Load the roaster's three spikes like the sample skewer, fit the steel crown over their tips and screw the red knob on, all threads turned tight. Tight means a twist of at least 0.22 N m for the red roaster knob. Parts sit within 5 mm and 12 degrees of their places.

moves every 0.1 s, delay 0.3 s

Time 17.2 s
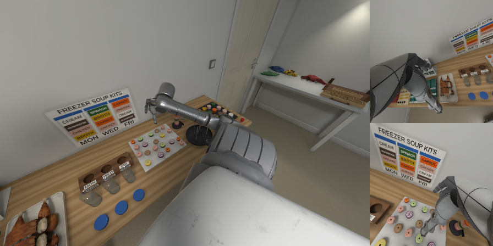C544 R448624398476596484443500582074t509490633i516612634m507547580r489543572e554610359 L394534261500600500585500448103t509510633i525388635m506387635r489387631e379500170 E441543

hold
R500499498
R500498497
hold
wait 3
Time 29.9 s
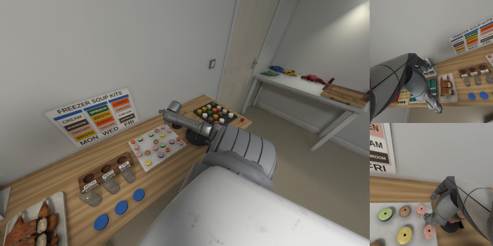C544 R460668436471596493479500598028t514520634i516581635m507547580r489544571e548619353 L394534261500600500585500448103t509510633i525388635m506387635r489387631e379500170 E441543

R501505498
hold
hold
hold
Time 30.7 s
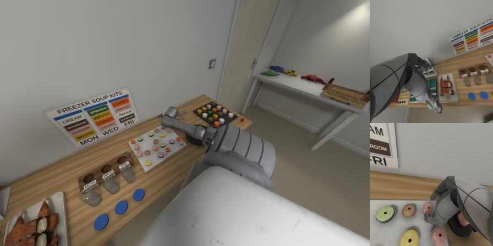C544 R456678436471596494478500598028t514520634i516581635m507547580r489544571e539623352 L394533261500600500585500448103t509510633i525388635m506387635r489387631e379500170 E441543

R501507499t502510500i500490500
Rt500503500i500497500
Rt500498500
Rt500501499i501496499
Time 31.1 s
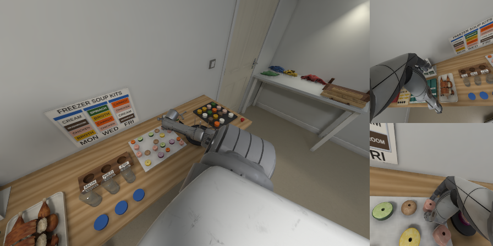C544 R456684436471596494479500598020t514525634i516576635m507547580r489544571e537624350 L394533261500600500585500448103t509510633i525388635m506387635r489387631e379500170 E441543

Rt500507499i501491498m500500497r500500497
Rt500511498i501488497
R500497498t501510498i501490498m500500496r500500497
R500491498t500511498i501490498m500500497r500500497
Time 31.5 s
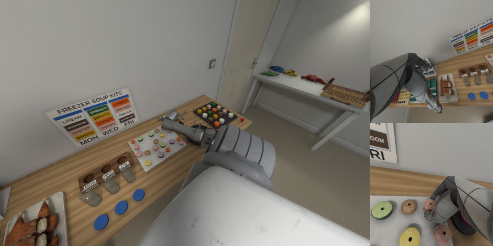C544 R457684436471596494479500598018t515526634i517573635m507547580r489544571e537624350 L394533261500600500585500448103t509510633i525388635m506387635r489387631e379500170 E441543

R502482499t500511498m500500497r500500497
R507469498t500510498m500500497r500500497
R513458496t500510498m500500497r500501497
R523454494t500510498m500500497r500501497e532484508
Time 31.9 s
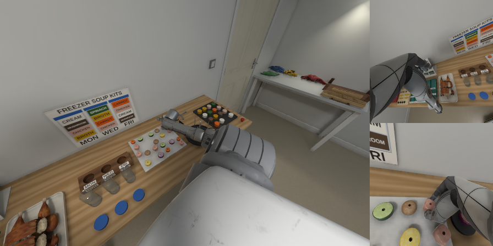C544 R456682436471596494479500598015t515528634i517571635m507547575r489544567e538624350 L394533261500600500585500448103t509510633i525388635m506387635r489387631e380500170 E441543

R532456493t500510498m500500497r500501497e538481506
R539461492499501501500t500510498m500500497r500501497e541481502
R544465491t500510498m500501497
R548471490t500510498r500501499
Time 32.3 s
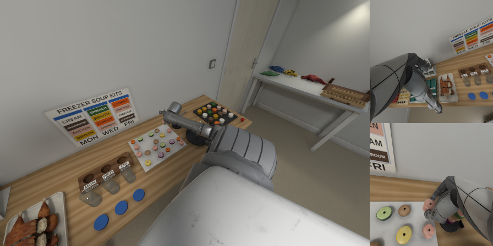C544 R464665435471596495479499598015t515528634i516572635m507547571r489545563e548620352 L395533261500600500585500448103t509510633i525388635m506387635r489387631e380500170 E441543

R550475490t500510498m500501499r500501499
R552479489t500510498m500501499
R552482489500501499500t500510498
R553485489t500510498
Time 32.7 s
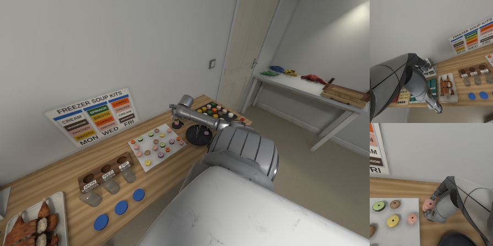C544 R482652431471595495480499598016t515528634i516572635m507548568r489546561e567612350 L394533261500600500585500448103t509510633i525388635m506387635r489387631e379500170 E441543

R554488489t500510498
R555490489499500500500t500510498
R555492489t500510498
R554494489t500510498
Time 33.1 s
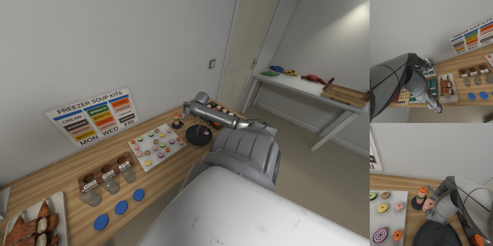C544 R504645427471596495482499598016t515528634i516572635m507549567r489546560e585604343 L394533261500600500585500448103t509510633i525388635m506387635r489387631e379501170 E441543

R554497489500501500500t500510498
R552500490t500510497e526483473
R547503490t500510497e521484477
R534505493t500510498e513490484
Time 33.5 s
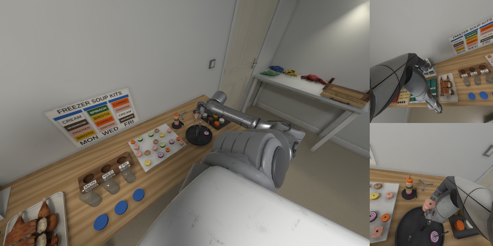C544 R528643422471596495482500598016t515528634i516572635m507549567r489546560e600596331 L394533261500600500585500448103t509510633i525388635m506387635r489387631e379501170 E441543

R520506495t500510498e506496492
R509503497t500510498
Rt500510498
R500499499t500510498
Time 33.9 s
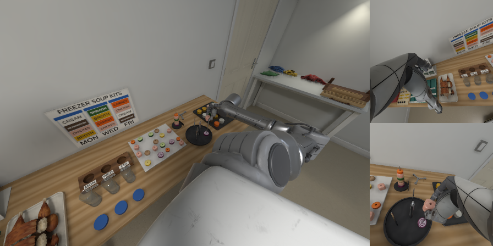C544 R545645419471595495482500598016t515528634i516572635m507549567r489546560e609591321 L394534261500600500585500448103t509510633i525388635m506387635r489387631e378501171 E441543

Rt500510498
Rt499510498
R500501499t499510498
R500505499t499510498
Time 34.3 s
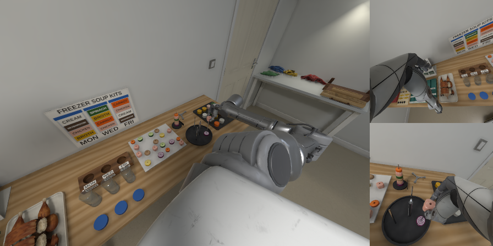C544 R546645419471596495482500598016t515528634i516572635m507549567r489546560e610590320 L394534261500600500585500448103t509510633i525388635m506387635r489387631e379501170 E441543

R500507499t499510498
R501508499t499510497
R501512499t499510497
R500518498t499510497
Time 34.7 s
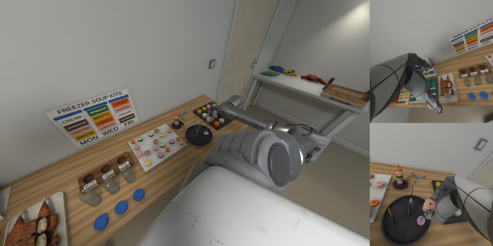C544 R546647419471595495482500598016t515528634i516572635m507549567r489546560e609591320 L394533261500600500585500448103t509510633i525388635m506387635r489387631e379501170 E441543

R500527498t499510498
R501536498t499510498
R500539499t499510498
R500539499t499510498
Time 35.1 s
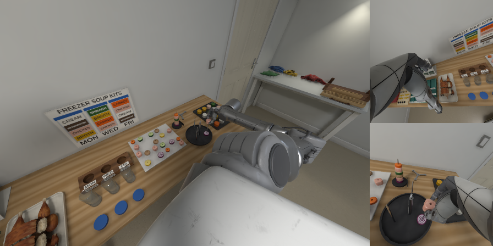C544 R546654419471596495482500598016t515528634i516572635m507549567r489546560e608594319 L394534261500600500585500448103t509510633i525388635m506387635r489387631e379501170 E441543

R500537499t499510498
R500533498t499507498i501492498
R501523498t500503499i501497499
R501514498t500499500i500501500
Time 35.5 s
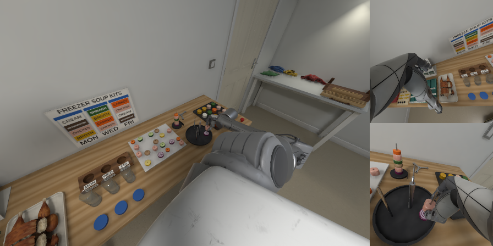C544 R546671419471595494482500598016t515528634i516572635m507549567r489546560e603603319 L394533261500600500585500448103t509510633i525388635m506387635r489387631e379501170 E441543

hold
R500500499t500499500i500501500
Ri500501500
Rt500497500i500503500
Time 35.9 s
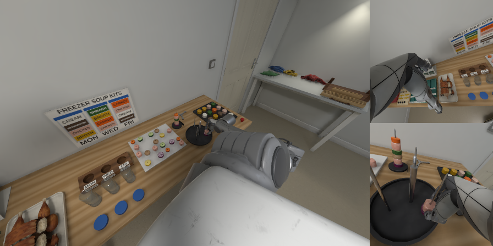C544 R546681419471595495482500598018t515527634i516573635m507549567r489546560e599609318 L394534261500600500585500448103t509510633i525388635m506387635r489387631e379501170 E441543

hold
Rt500498500m500500501r500499501
Ri500502500m500499506r500498505
R501492499m500498508r500499507
R501484499m500498508r500500507
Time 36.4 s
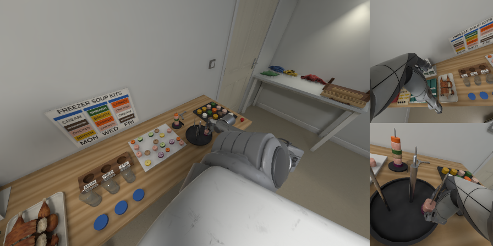C544 R546681419471596495482500598023t514524634i516576635m507549567r489546560e599609318 L394534261500600500585500448103t509510633i525388635m506387635r489387631e379501170 E441543

R500470499m500500506r500499506
R499458498m500500505r500499504
R498451498r500499503
R494449499t500498500i500503500
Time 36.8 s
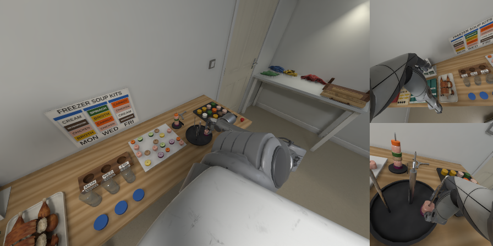C544 R546677419471596495482500598022t514524634i516578635m507546576r489545567e600608318 L394534261500600500585500448103t509510633i525388635m506387635r489387631e379501170 E441543

R484451500t499494500i500506500
R473456501t499493500i500507500
R463467502
R455478503500500500500
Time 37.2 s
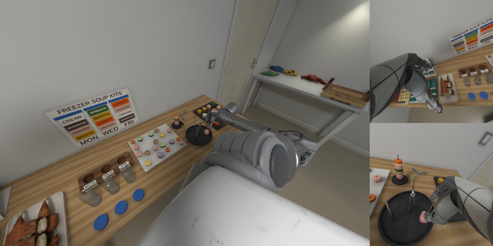C544 R544656419471596495483500598024t514523634i516579635m507547580r489544571e606599319 L394533261500600500585500448103t509510633i525388635m506387635r489387631e379501171 E441543

R450489503
R448497502
R448504502
R449509502
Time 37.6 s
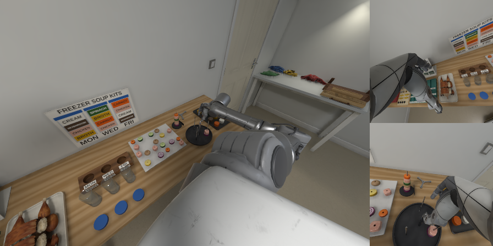C544 R527644421471596495483500599033t513517634i516585635m507547580r489544571e603597327 L394534261500600500585500448103t509510633i525388635m506387635r489387631e379501171 E441543

R450512502e465519522
R450514502
R452517502
R452519502
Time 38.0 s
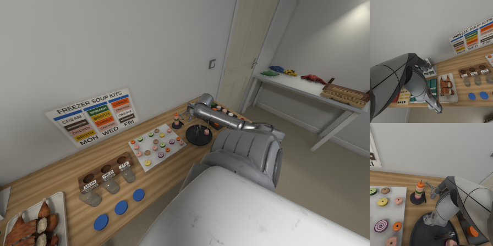C544 R505647423471596495483500598033t513516634i516585635m507547580r489544571e590605337 L394533261500600500585500448103t509510633i525388635m506387635r489387631e379501170 E441543

R453521502
R454522502
R455524502
R455525502
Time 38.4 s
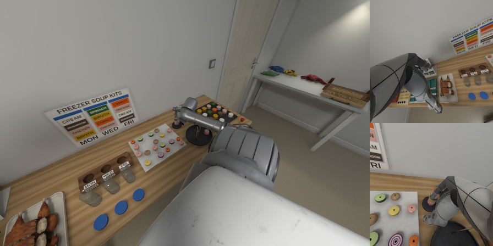C544 R484655425471596495482500598033t513516634i516585635m507547580r489544571e574613345 L394533261500600500585500448103t509510633i525388635m506387635r489387631e379500170 E441543

R456527502
R457528501
R461527501
R465524501e460507500
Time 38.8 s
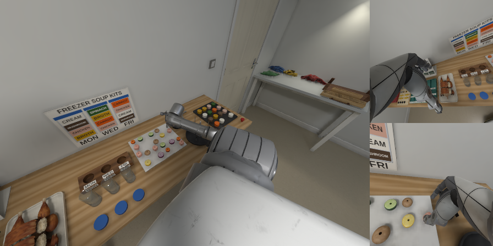C544 R464666427471596494482501598033t513516634i516585635m507547580r489544571e555621348 L394533261500600500585500448103t509510633i525388635m506387635r489387631e379500170 E441543

R475518501
R485511500
R494505499
hold
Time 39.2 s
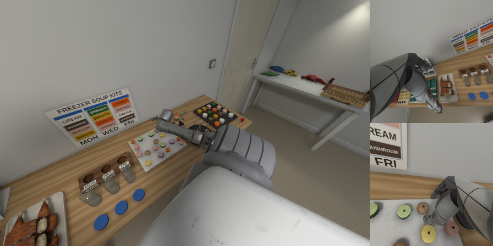C544 R448677428471596494482500598033t513516634i516585635m507547580r489544571e537626348 L394533261500600500585500448103t509510633i525388635m506387635r489387631e380500170 E441543

hold
hold
R501505498
R502510498t500502500i500498500
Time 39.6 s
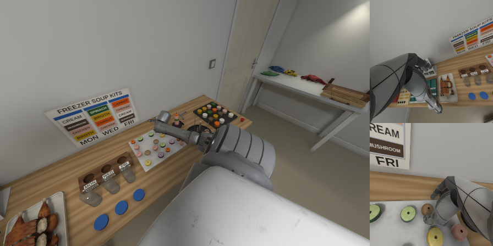C544 R445680428471596495482500598033t513516634i516585635m507547580r489544571e532627348 L395533261500600500585500448103t509510633i525388635m506387635r489387631e380500170 E441543

R502512498t501505500i500495500
R501511499t501509500i500492500
R500507499t500502500i500499500
Rt500504500i500496500m500500499r500500499
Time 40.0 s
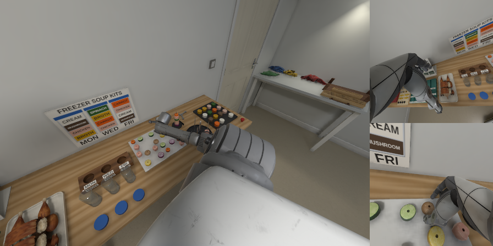C544 R445683428471596495483500598032t513517634i516584635m507547580r489544571e532628347 L394533261500600500585500448103t509510633i525388635m506387635r489387631e380500170 E441543

Rt500508499i501492499m500500497r500500497
Rt500510498i501488498m500500496
Rt500510498i501490498r500500497
Rt501511498i501490498m500500497r500500497
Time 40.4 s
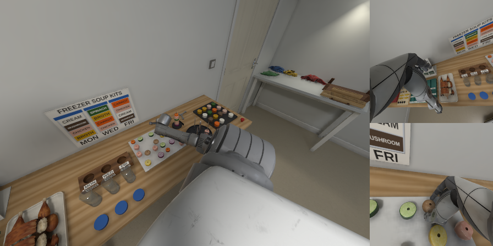C544 R445685428471596495482500598024t514523634i516579635m507547579r489544571e530629347 L394533261500600500585500448103t509510633i525388635m506387635r489387631e379500171 E441543

R501498499t500510498m500500497r500500497
R502493499t501510498m500500497r500500497
R505486499t500508499i500493499m500500497r500501497
R515476498t500504500i500496500m500500497r500501497
R527470497t500503500i500497500m500501498r500501498
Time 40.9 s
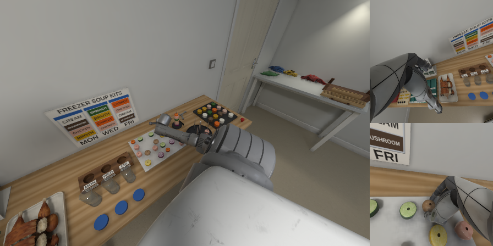C544 R445685428471596495482500598019t514525633i517575635m507547574r489544566e531629346 L394533261500600500585500448103t509510633i525388635m506387635r489387631e379500170 E441543

R536467496t500504499i501496499
R541468495t500506499i501495499r500501500e542486504
R544470495t500507499i501493499m500501499
R545472495t500508499m500501498r500501499
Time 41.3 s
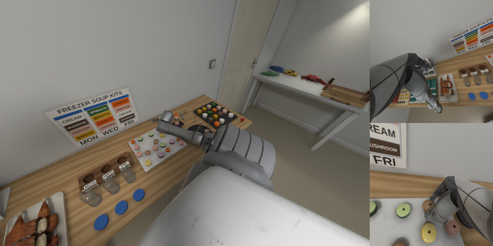C544 R452677428471596495483500599020t514525634i516575635m507547571r489545563e539627347 L395533261500600500585500448103t509510633i525388635m506387635r489387631e380500170 E441543

R545474495t500509498i501491498
R546475495t500510498i501490497m500500498r500501498
R548476495t500510498
R548477495t500512498i501489498
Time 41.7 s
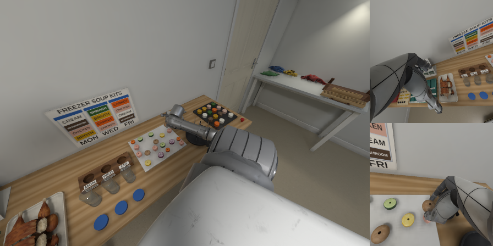C544 R469665426471596496483499599020t514526634i517575636m507548570r489546562e558621347 L394533261500600500585500448103t509510633i525388635m506387635r489387631e379500170 E441543

R548478495t500512498
R549479495t500512498
R549482495t500511498e537474488
R549483495t500509498i501490498
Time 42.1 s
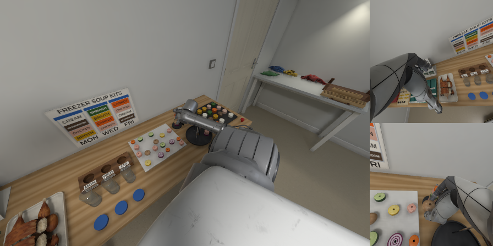C544 R489655424471596495483499598019t515526634i516575635m507548568r489547560e576613343 L394534261500600500585500448103t509510633i525388635m506387635r489387631e379501170 E441543

R550485495t500506499i501493499
R551487495t499503499i500496499m500500502r500499501
R551491495t499504499m500499503r500499503
R551494495t499504499m500499504
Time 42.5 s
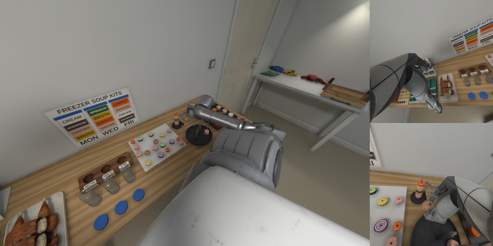C544 R510647422471596495483500598019t515526634i516575635m507548568r489547560e592603336 L394533261500600500585500448103t509510633i525388635m506387635r489387631e379501170 E441543

R549500495t500507499i501494499r500499503
R543504495t500511498i502490498m499500500r500499500
R531506496t500512498i502489498m500501498r500500498
R518506498t500512497i502488497m500501497
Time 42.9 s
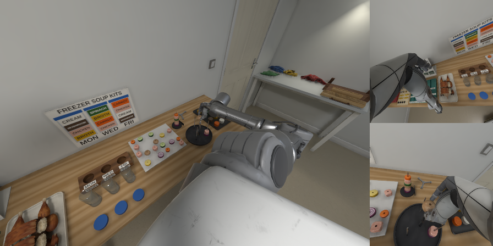C544 R532643420471596495483500598020t514525634i516575635m507548571r489546563e605593326 L394533261500600500585500448103t509510633i525388635m506387635r489387631e379501170 E441543

R508504498t500510498i501490498r500501498
R502501499500500499500t499506499i500494499
Rt499504499i500496499m500500501r500500501
Rt499504499m500499503r500499502
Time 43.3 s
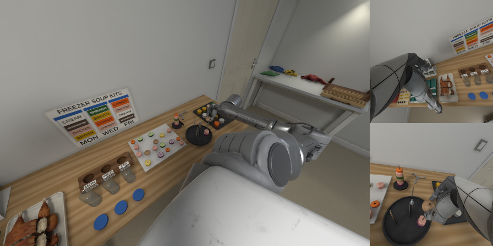C544 R545646419471596495483500598019t515526634i517575635m507548570r489545562e610590320 L394533261500600500585500448103t509510633i525388635m506387635r489387631e378501171 E441543

Rt499504499r500499503
R501501498t499505499m500499503
R502505498t499506499i501495499
R501507499t499506499
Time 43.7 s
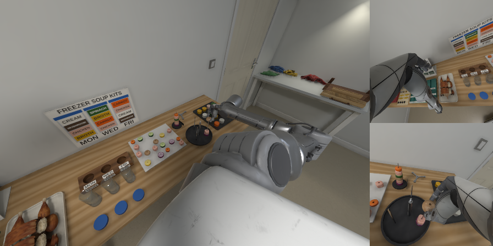C544 R546646419472596495483500598020t514525634i516575635m507548570r489545562e610590320 L394533261500600500585500448103t509510633i525388635m506387635r489387631e379501170 E441543

R501509499t499506499
R500514499t499506499
R500520498t499506499m500500499
R500529498t499506499
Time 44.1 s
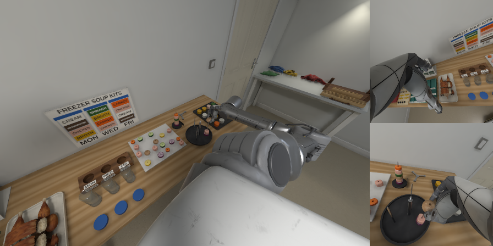C544 R546648419472596495482500598020t514525634i517575635m507547573r489545564e609591320 L394533261500600500585500448103t509510633i525388635m506387635r489387631e379501171 E441543

R501537499t499506499
R501539499t499506499
R501536498t499505499i500496499
R500526498t500502500i500499500
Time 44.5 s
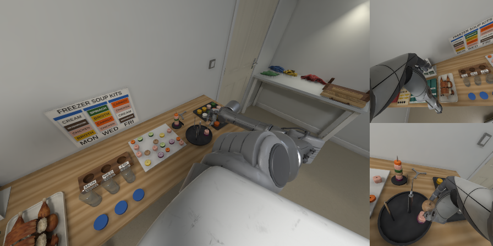C544 R546658419472596495482500598020t514525634i517575635m507547572r489545564e607596319 L394533261500600500585500448103t509510633i525388635m506387635r489387631e379501171 E441543

R500515498t500499500i500501500
R501506499
Rt500499500i500501500
Rt500499500i500501500
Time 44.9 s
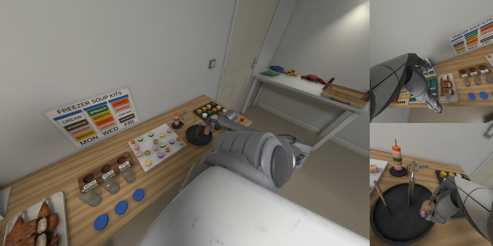C544 R546673419472596495482500598020t514525634i517576635m507547572r489545564e602604319 L394533261500600500585500448103t509510633i525388635m506387635r489387631e379501170 E441543

Rt499497500i500503500
Rt499496500i500504500
Rm500500501r500500501
Rm500500504r500499504
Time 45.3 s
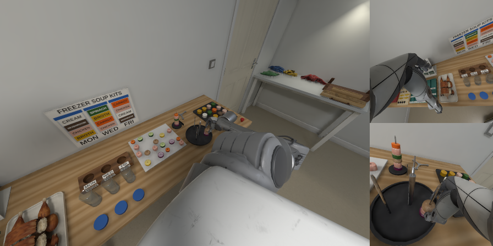C544 R547675419472596495483500598023t514523634i517577635m507547572r489545564e602606319 L394533261500600500585500448103t509510633i525388635m506387635r489387631e379501171 E441543

R500497498i500501500m500500506r500499505
R500492498m500500506r500499505
R501485499
R501471499m500500502r500500502
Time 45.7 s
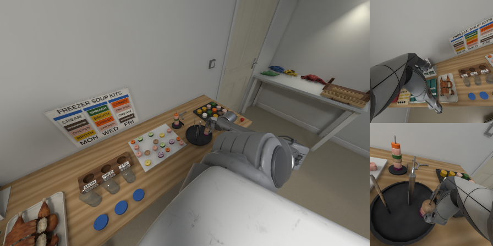C544 R547675419472596495483500598028t514520634i517581635m507547573r489545565e602606319 L394533261500600500585500448103t509510633i525388635m506387635r489387631e379501170 E441543

R500459499
R498452497
R495450496t500498500i500502500m500500501
R484455493500500501500t500497500i500503500
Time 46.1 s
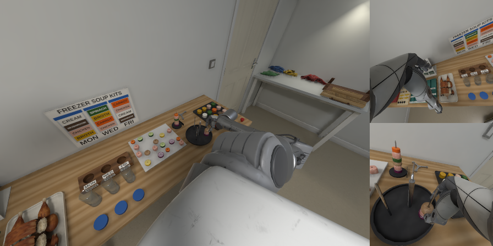C544 R547668419472596495483500598029t513520634i517582635m507547579r489544570e604602319 L394533261500600500585500448103t509510633i525388635m506387635r489387631e379501170 E441543

R471464489e501490508
R460479486
R453491484
R451501482
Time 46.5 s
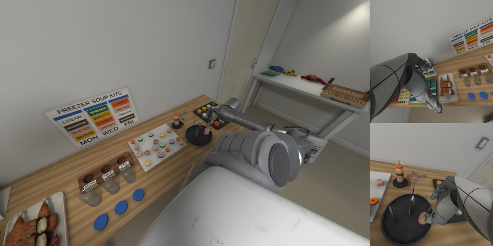C544 R543648418471596495483500599031t513518634i517583635m507547580r489544571e608593320 L394533261500600500585500448103t509510633i525388635m506387635r489387631e379501171 E441543

R452507482t501502500i500499500
R453512483t500504500i500497500
R454516483t500506500i500495500m500500499r500500499
R455518483t500503500i500497500
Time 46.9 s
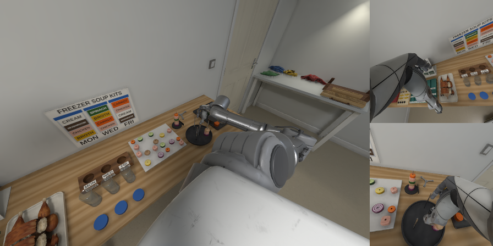C544 R524644412471596495483500599033t513517634i517584635m507547580r489544571e604598324 L394533261500600500585500448103t509510633i525388635m506387635r489387631e379501171 E441543

R455520483t500499500i500501500r500499500
R456523484t499496500i499504500m500500501r500500501
R457524484t499496500r500500501
R458525485i500502500
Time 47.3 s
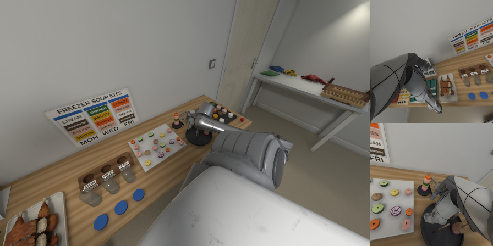C544 R504651406471596495483500599026t514522634i517580635m507547580r489544570e593611327 L394533261500600500585500448103t509510633i525388635m506387635r489387631e379501171 E441543

R459527485
R460528485
R461528485e465522495
R464528486e467519495
